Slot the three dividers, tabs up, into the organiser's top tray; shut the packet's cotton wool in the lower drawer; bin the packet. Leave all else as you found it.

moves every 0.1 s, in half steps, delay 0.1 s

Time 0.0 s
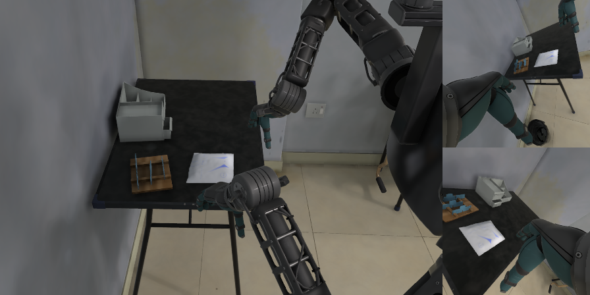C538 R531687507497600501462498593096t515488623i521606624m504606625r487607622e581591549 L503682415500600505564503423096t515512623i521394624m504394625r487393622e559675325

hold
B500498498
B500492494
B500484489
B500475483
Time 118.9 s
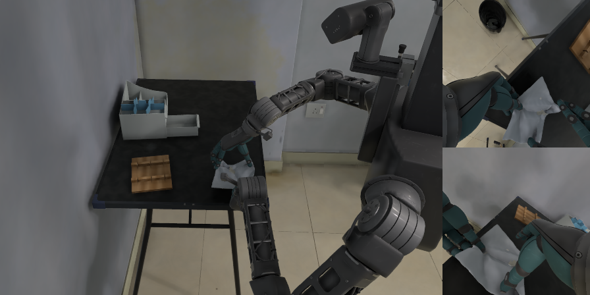C538 R511722511501600496400501498096t515488623i521602626m504607625r487607621e600681577 L517729492508525596523405523000t518454625i522443627m505462621r487453622e538720368

R512538498
R512536498
R510534499
R506532499
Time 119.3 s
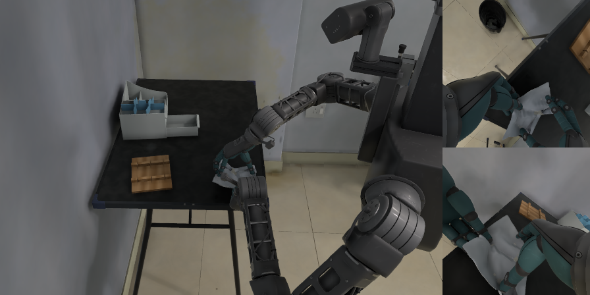C538 R513729511501600496400501497096t515487623i521602626m504607625r487607621e602684577 L517729492508525596523405523000t518454625i522443627m505462621r487453622e538720368

R504532499t500501500
R504530499
R502520500t498501500i500505498
Rt497500500i500506498 Lm501505496
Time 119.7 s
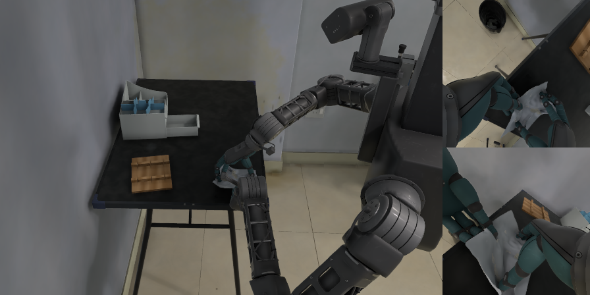C538 R514735510501600496400501497096t518488623i521602625m504607625r487607621e603686577 L517729492508526596523406523000t518454625i522443628m505461622r487453622e538720368

Rt496500500
Rt496500500i500506498
Rt496500499
Rt496499499m499499500
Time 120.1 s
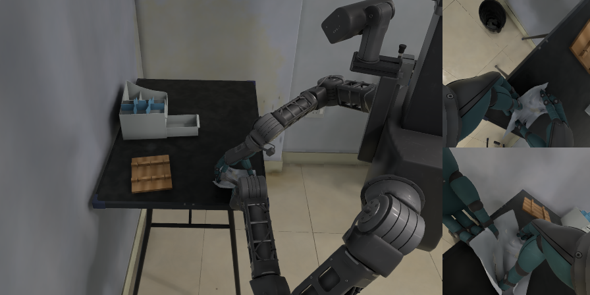C538 R514735510501600496400501497096t517489623i521606624m504607625r487607621e603687576 L517729492508526596523405523000t518454625i522443628m505461622r487453622e538720368

R501500504t497509502i500496501m500493500r500493500
R501478506t499517501i500488501m500487500r500487500
R501452506t500516501i500485501m500488500r500487500
R499438506500492500500t501511500i500487500m500488500r500487500
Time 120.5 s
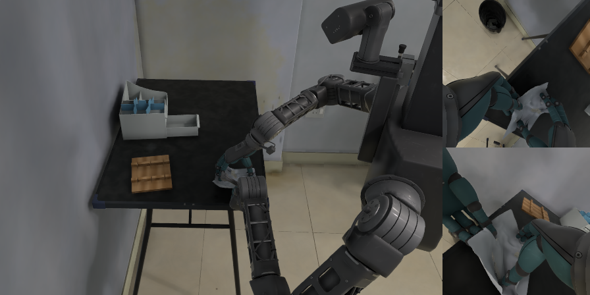C538 R514733511501600496400501498083t514500625i521598625m504597625r487597621e604686577 L516729492507525596523405523000t518454625i522443628m505461622r487453622e538720368

R497442510500484500500t500511500i500487500m500488500r500487500
R498462512500474500500t500511500i500487500m500488500r500487500e510470513
R496480515498466500500t500505500i500493500m500488500r500495500
R496492515498462498500t500503500i500495500m500495500r500495500
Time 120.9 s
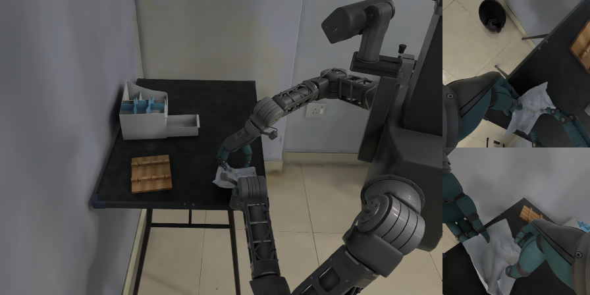C538 R514723513502600497401501484053t515514625i521581625m504583625r487581621e605681579 L516729492508525596523405523000t518454625i522443628m505461621r487453622e538720368

R496494515498462500500t500502500i500497500m500496500
R496492513498462500500t501516498i500490499m500497499
R498492512498462500500t500502500i500498500m500498500
R498494514498462500500t501511498i500493499m500496499
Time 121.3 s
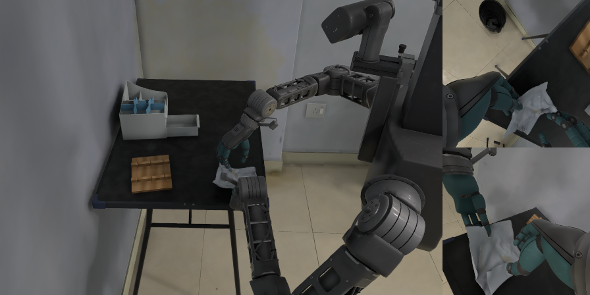C538 R513721516503600496410501457038t515522624i521574625m504577625r487578621e607678580 L517729492508525596523405523000t518454625i522443628m505461621r487453622e538720368

R496494515498462500500t499494501i500503501m500501501
R496492515498462502500
R496492513498462502500
R498494514498462500500t500497500i500502500
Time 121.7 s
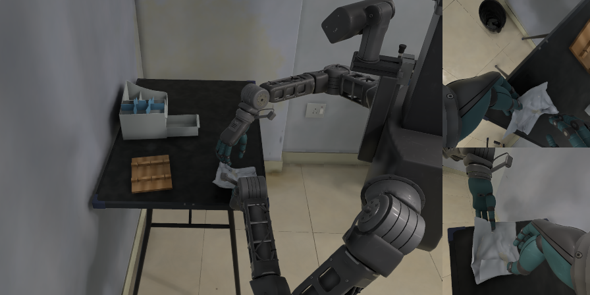C538 R512719519503600496425499434043t515519625i521576626m504577626r487578621e607678580 L516729492508525596523405523000t518454625i522443628m505461621r487453622e538720368

R496492513498460500500
R496492513500460500500
R496492515500462500500
R496492515498462500500e477498491
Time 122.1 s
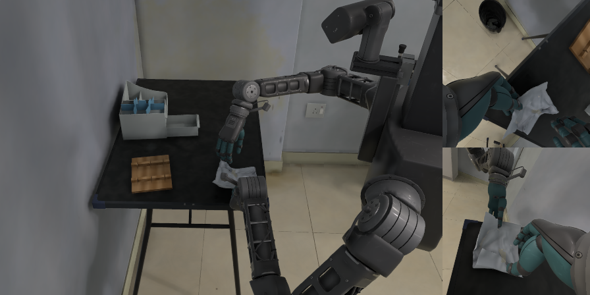C538 R512718521504600496446499416045t515517625i521577625m504577626r487578621e603678579 L517729492508525596523405523000t518454625i522443628m505461621r487453622e538720368

R498494514498462500500e472496490
R498494512500462500500e470496488
R496492515500462500500
R496492513500462500500
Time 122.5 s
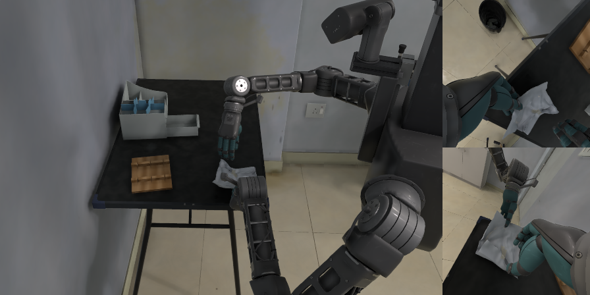C538 R512717524504600496468497405045t515517625i521577625m504577626r487578621e598678577 L517729492508525596523405523000t518454625i522443628m505461621r487453622e538720368

R496494513498464500500
R497494510498470500500
R497496508500478500500
R499498504502486500500
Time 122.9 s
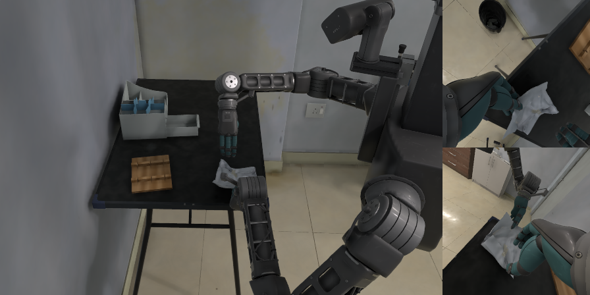C538 R511715527505600496493496400045t515517625i521577625m504577626r487578621e592678574 L516729492508525596523405523000t518454625i522443628m505461621r487453622e538720368

R500500502
R500500502500500500500
hold
hold
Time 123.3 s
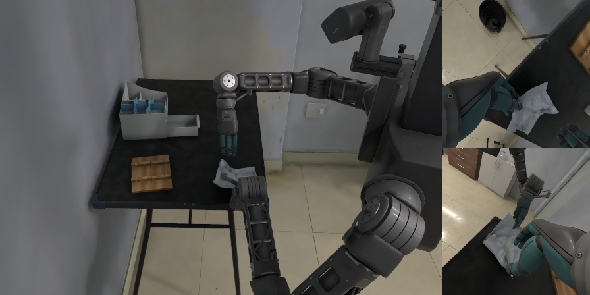C538 R511715527505600496499497400045t515517625i521577625m504577626r487578621e590678573 L517729492508525596523405523000t518454625i522443628m505461621r487453622e538720368

Rt500497501i500504501m500501500r500498500
Rt500488501i501514502m500509501r501487496
Rt500479500i502521500m501519501r501470479
Rt500476498i502520499m502525500r502465455
Rt500482497i502515497m502520498r503478453
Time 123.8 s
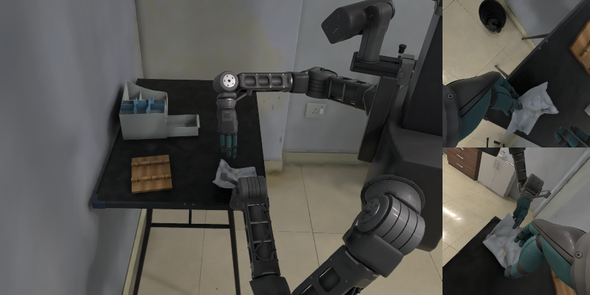C538 R511715527505600496499496400068t515505626i522591627m504587627r487562615e590678573 L517729492508525596523405523000t518454625i522443628m505461621r487453622e538720368

Rr501493472
Rr500499491
Rm500501500r500501496
hold
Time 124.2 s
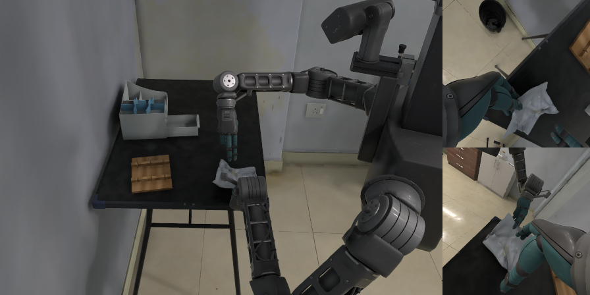C538 R511715527505600496499497400096t515488623i524605624m506606625r490539570e590678573 L517729492508525596523405523000t518454625i522443628m505461621r487453622e538720368

Rr500501497
hold
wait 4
R507506493502502500500t500514502i500489501m500491500
R512512486504502499500t500517502i500485501m500488500
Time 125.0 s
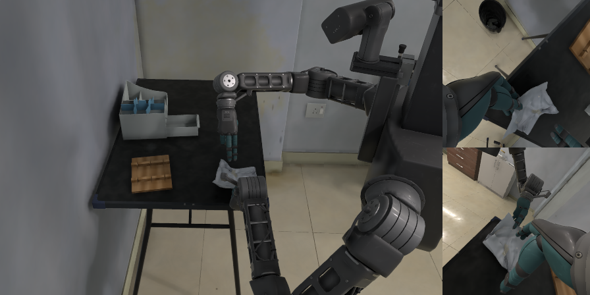C538 R511715527505600496499497400096t515488623i524606624m506606625r490540566e590678573 L517729492508525596523405523000t518454625i522443628m505461621r487453622e538720368

R516514484506504499500t500515501i500487500m500488500
R514514486506504499500t500511500i500489500m500488500
R514512486504504499500t500511500i500488500m500488500
R514512486504504501500t500513500i500488500m500488500
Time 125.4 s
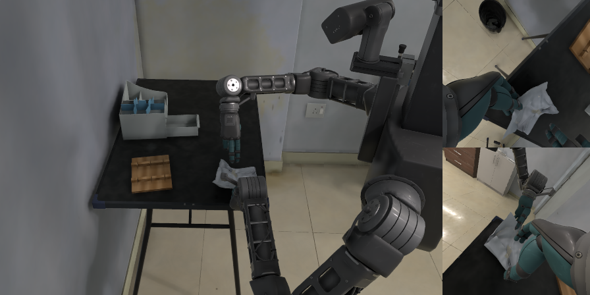C538 R513718525506600500496500400069t515506625i524589625m506592625r490540566e592679574 L517729492508525596523405523000t518454625i522443628m505461621r487453622e538720368

R514514484506504501500t500510500i500490500m500488500
R514514484506504499500t500502500i500495500m500495500
R514514484504502499500t500502500i500497500m500495500
R514512486504502499500t501503500i500498500m500498500
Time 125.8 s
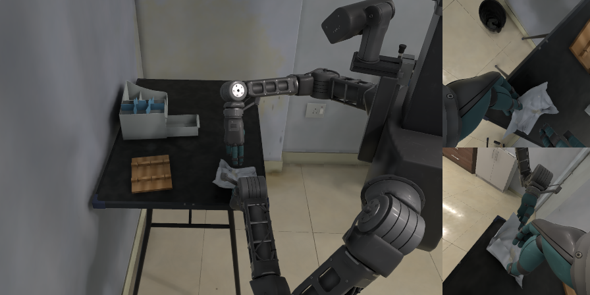C538 R516720522505600504493504400044t515518625i524575625m506578625r490540566e594679575 L517729492508525596523405523000t518454625i522443628m505461621r487453622e538720368

R514514486506504499500t501514498i499493499m500493499r500500498
R514514486506504499500t500505499i500497499m500497499r500500499e507494505
R514514486504504499500t500497500i500502500m500499500r500500501
R512514488504504499500m500502501
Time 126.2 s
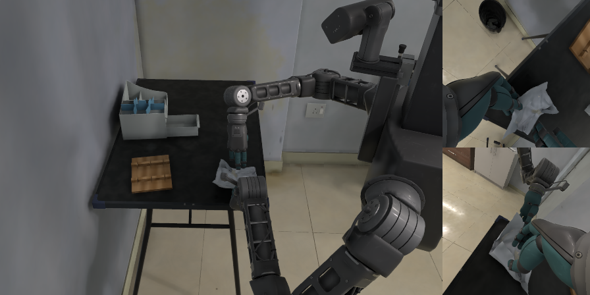C538 R519723519506600507491508401030t515526624i523570625m506572625r490540565e596680575 L517729492508525596523405523000t518454625i522443628m505461621r487453622e538720368

R511520490r500500501
R507524493502500500500
R504528497
R502528498
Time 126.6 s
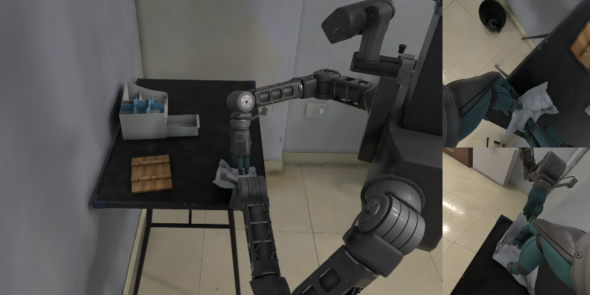C538 R521727517507599509489510401040t515519624i523574625m506574625r490540566e597680576 L517729492508525596523405523000t518454625i522443628m505461621r487453622e538720368

R502530500
R501526504
R502518512
R503510520
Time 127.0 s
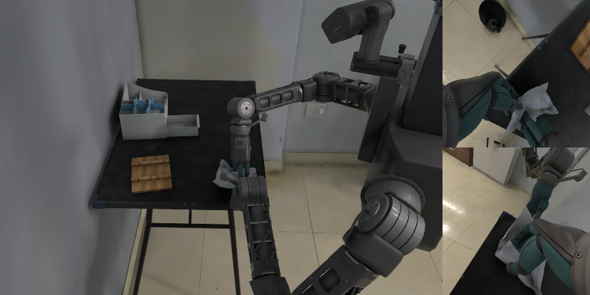C538 R522732516507599510489510401040t515519624i523574625m506575626r490540566e597682575 L517729492508525596523405523000t518454625i522443628m505461621r487453622e538720368

R503506524
R504504526m500497499
R503502518
R501502508m500497499
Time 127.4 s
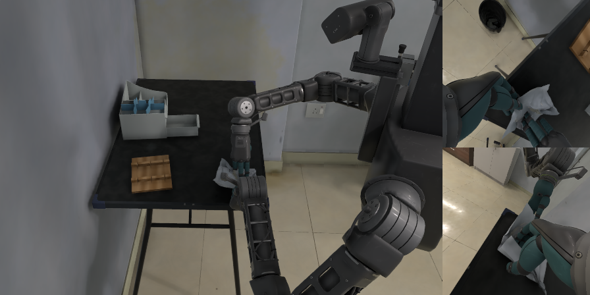C538 R522734521506599509489510401041t515519624i523575625m506576625r490540566e599683576 L517729492508525596523405523000t518454625i522443628m505461622r487453622e538720368

Ri500499500m500497500
hold
Ri501499500
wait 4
Ri500499500m500500501
Ri499499500
Rm500501500
hold
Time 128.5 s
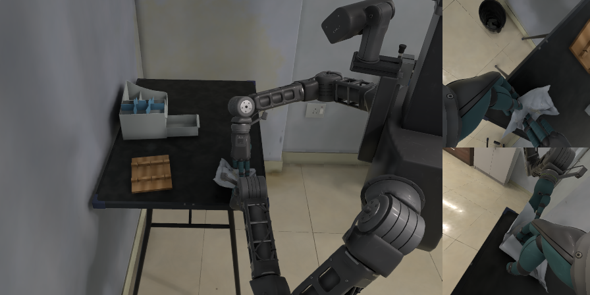C538 R522734522506599510489510401040t515519624i524574625m506573626r490540566e599682576 L516729492508525596523405523000t518454625i522443628m505461622r487453622e538720368

hold
hold
Ri500501500
hold
hold
Rm500501500
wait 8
R498498500504500499500t500505500i500495500m500496500
R496494503510500501500
R494492503512500500500t500505500i500495500m500495500
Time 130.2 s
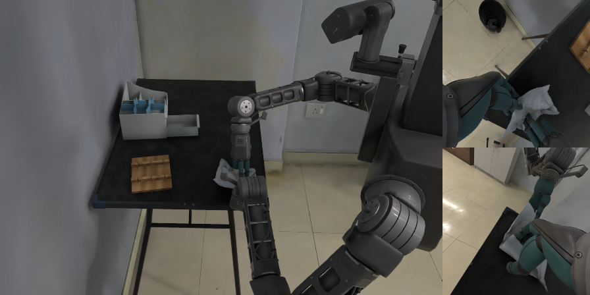C538 R522734522507599511489512401036t515521624i523572625m506573625r490540566e599682576 L517729492508525596523405523000t518454625i522443628m505461621r487453622e538720368

R494492503512500498500t500504500i500495500m500495500
R494490501510500499500t500504500i500495500m500495500
R496488499512500498500t500504500i500495500m500495500
R497490496512500498500t500504500i500494500m500495500
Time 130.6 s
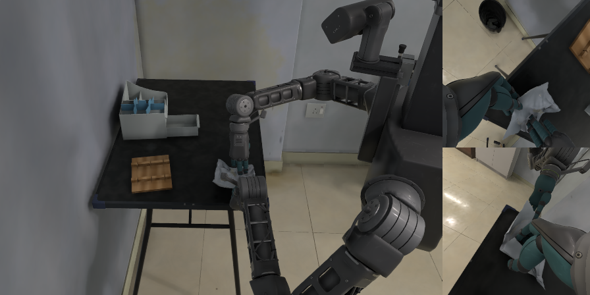C538 R521732522507598519489520403026t515526624i524567626m506567625r490540566e597681576 L517729492508525596523405523000t518454625i522443628m505461621r487453622e538720368

R497492494510500499500t500504500i500494500m500495500
R497496494506498499500t500504500i500493500m500495500
R499498494t499504500i500492499m500495500
R499500494t499505500i500493499m500495500
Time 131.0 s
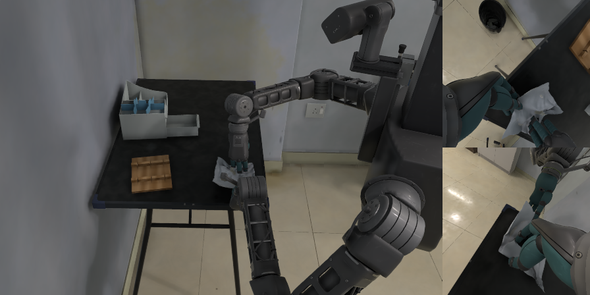C538 R520730521508596525490526404015t516531625i524560626m506562625r490540566e594679574 L516729492508525596523405523000t518454625i522443628m505461621r487453622e538720368

Rt500505500i500494500m500494500
R499502496t500505500i500495500m500494500
R499502494t500505500i500495500m500494500
R499502492t500505500i500494499m500493499
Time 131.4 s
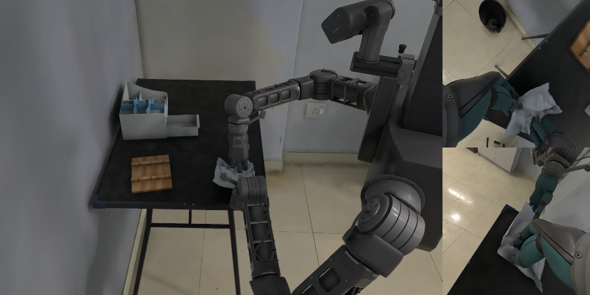C538 R520731520508596525490526404003t515536625i524553626m507556626r490540566e593680574 L516729492508525596523405523000t518454625i522443628m505461621r487453622e538720368

Rt500506500i500495499m500493499
Rt500507500i500496499m500493499
Rt500509499
Rt501514496i497494498m499493497r500500499
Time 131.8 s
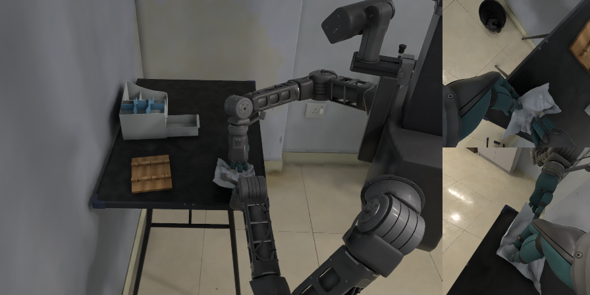C538 R520731520508596525490526404000t515538626i525550626m507551627r490540566e593680574 L517729492508525596523405523000t518454625i522443628m505461621r487453622e538720368

R500500498t503532486i494485494m497484491r500500497
Rt506546474i491478489m496477485
Rt507549470i491476487m496475483r500500497
Rr500500497
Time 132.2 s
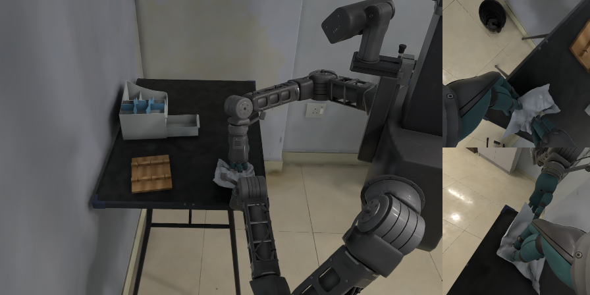C538 R520731519508596525490526404000t515540626i525549625m507550627r490540563e593680574 L517729492508525596523405523000t518454625i522443628m505461621r487453622e538720368

Ri491478488
Rr500500497
R501500504496500501500
R499498510488500502500r500501497
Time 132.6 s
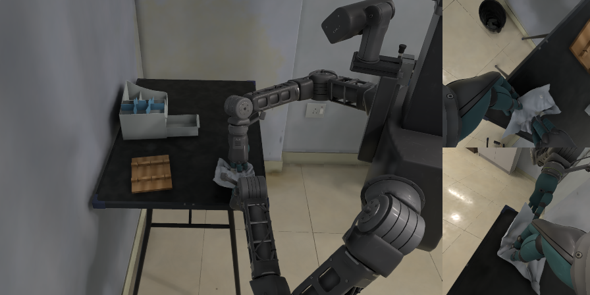C538 R520731519508597525491526404000t514541626i524548625m506550627r490540560e593680574 L517729492508525596523405523000t518454625i522443628m505461621r487453622e538720368

R498498516480500501500r500501497
R499496520474498502500
R497496523472498502500r500501498
R497498523472498502500e523506509
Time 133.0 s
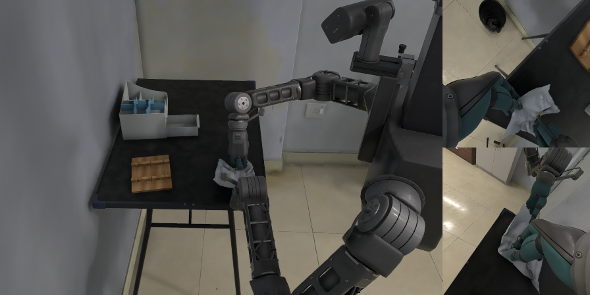C538 R520730522506599510491511401000t514541625i524548625m506550627r490541557e596681575 L517729492508525596523405523000t518454625i522443628m505461621r487453622e538720368

R497498523470498502500r500502499
R497496525470498502500
R497496523472498502500
R499498518478498501500
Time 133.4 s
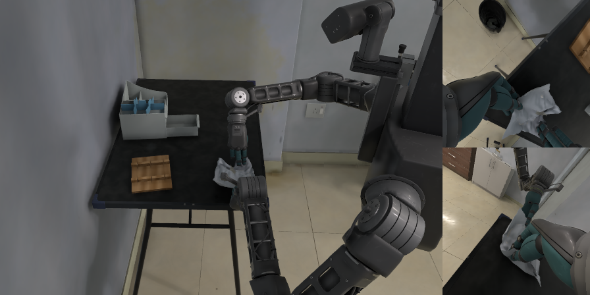C538 R519729526505599489493490401000t514541625i524548625m506550627r490543555e600683576 L517729492508525596523405523000t518454625i522443628m505461621r487453622e538720368

R498500512482498501500
hold
hold
hold
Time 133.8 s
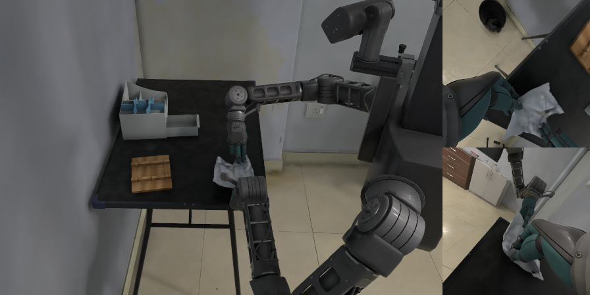C538 R519729528504598479494479402000t514541625i524548625m506550627r490544555e602686576 L517729492508525596523405523000t518454625i522443628m505461621r487453622e538720368

R501498506494500501500
R500498512486500502500
R501498518480502501500
R501498518478502501500
R501498520478502501500
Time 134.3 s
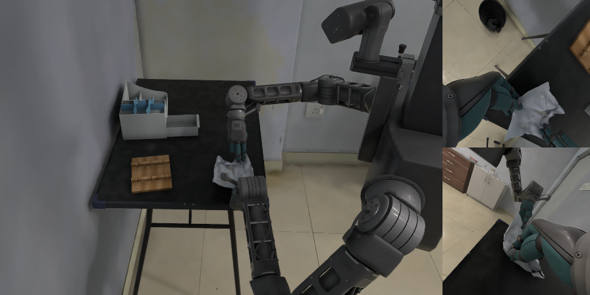C538 R519729529503596471494471405000t514541625i524548625m506550627r490544555e603687576 L517729492508525596523405523000t518454625i522443628m505461621r487453622e538720368

R501498518480500501500
R500500516482500501500
R500500514484500500500
R500500512
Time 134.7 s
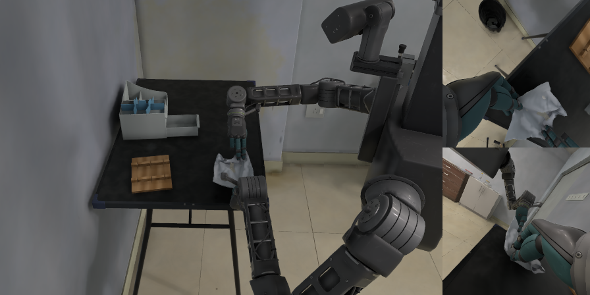C538 R519728532502591458494458409000t514541625i524548625m506550627r490544555e603690575 L517729492508525596523405523000t518454625i522443628m505461621r487453622e538720368

R501500508
hold
hold
R499506504
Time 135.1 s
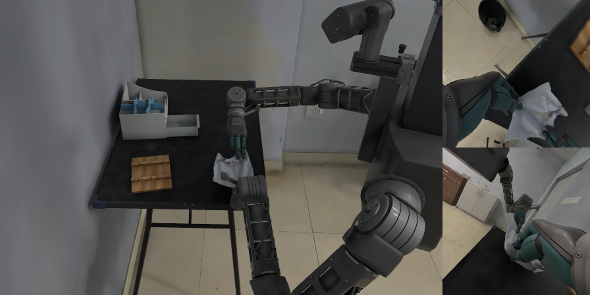C538 R519728533502588453494453412000t514541625i524548625m506550627r490544555e603691575 L517729493508525596523405523000t518454625i522443628m505461621r487453622e538720369

R494514503502496498500
R494518501502494498500
R492516501e483498494
R496512503500498500500
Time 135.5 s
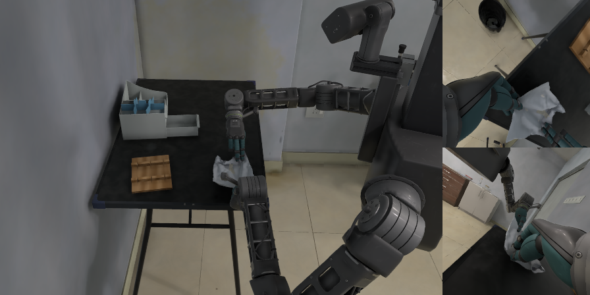C538 R518730532504588453496453412000t514541625i524548625m506550627r490544555e601691573 L517729492508525596523405523000t518454625i522443628m505461621r487453622e538720368

hold
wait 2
Rt508547471
R501496504t506535481i495486493m498484489r500499502
R501488508t503510494i499503499m500501496r500499505
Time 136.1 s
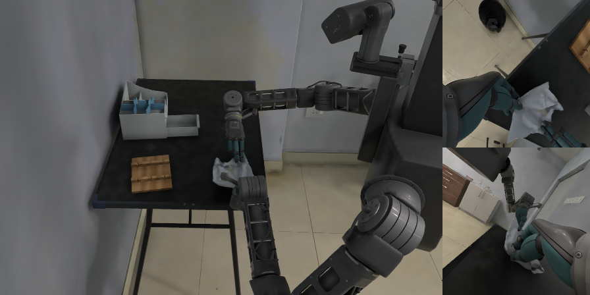C538 R517732532504588452496452412000t514541625i524548625m506550627r490544555e600691573 L517729492508525596523405523000t518454625i522443628m505461621r487453622e538720368

R500476512504498499500t502491499i500514501m500512499r500497507
R498462516508498501500t501487500i501516501m500513500r500499506
R494452515512498500500t500483501i500513499m500512500r500499505
R493460505522496499500t500492500i500505499m500505500r500499504
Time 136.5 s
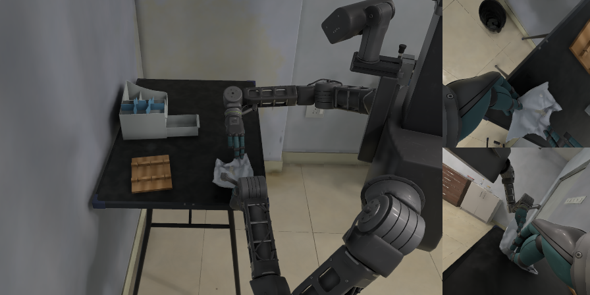C538 R517727534504589454497455411010t515536624i524561626m506560625r490541562e600689574 L517729492508525596523405523000t518454625i522443628m505461621r487453622e538720368

R491474493530494500500t500499500i500500499m500501500
R490482485535492501500i500498500m500499500
R490484483534492499500m500499500
R488484486534494499500e473466498
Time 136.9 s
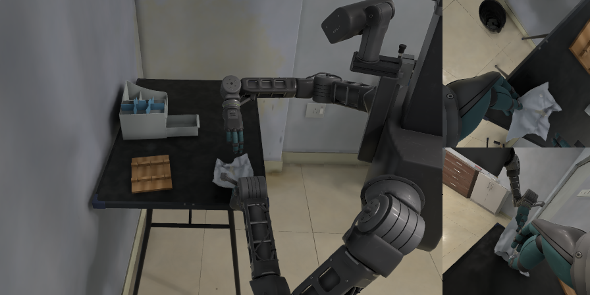C538 R516721534506596473500472404021t515529624i524565625m506565625r490540566e597684575 L516729492508525596523405523000t518454625i522443628m505461621r487453622e538720368

R488486486532494499500
R490486489528494500500
R495492491520496501500
R497494494510498501500
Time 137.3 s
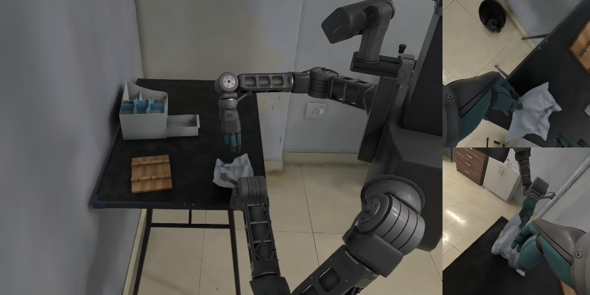C538 R514718532507600495505495400020t515529624i524564625m506565625r490540566e592678574 L516729492508525596523405523000t518454625i522443628m505461621r487453622e538720368

hold
hold
R500500502500500500500
hold
hold
